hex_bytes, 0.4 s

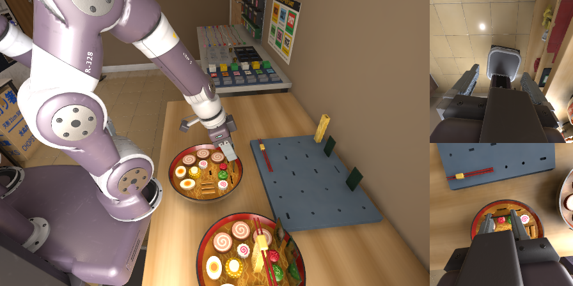R 33 441 456, 35 94 3, 9 0 -100, 39. L -441 490 598, 0 100 0, 99 0 -10, 94. Base. Camera 594, -2 67 75, 100 3 0

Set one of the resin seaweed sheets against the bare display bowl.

7E87E2865817841808B13800800800800800800000800800800
